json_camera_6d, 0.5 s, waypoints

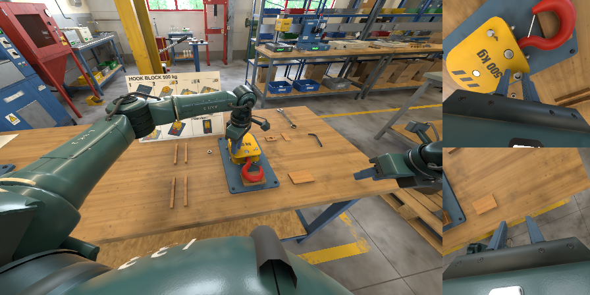R 417 81 419, 2 40 92, 100 2 -3, 40. L 59 3 584, -4 72 69, -55 56 -61, 25. Base. Head 14 43. Camera 1338, 0 -73 -68
{"right": {"position": [0.417, 0.081, 0.419], "rotation": [0.034, -0.917, 0.397, 0.999, 0.023, -0.032], "gripper": 0.040}, "left": {"position": [0.059, 0.003, 0.584], "rotation": [0.832, 0.408, -0.376, -0.553, 0.562, -0.614], "gripper": 0.025}, "base": [0.000, 0.000, 0.000], "head": [0.253, 0.752]}

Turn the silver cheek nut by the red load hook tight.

{"right": {"position": [0.417, 0.081, 0.419], "rotation": [0.034, -0.917, 0.397, 0.999, 0.023, -0.032], "gripper": 0.040}, "left": {"position": [0.059, 0.004, 0.584], "rotation": [0.837, -0.356, 0.416, 0.546, 0.596, -0.589], "gripper": 0.025}, "base": [0.000, 0.000, 0.000], "head": [0.252, 0.752]}
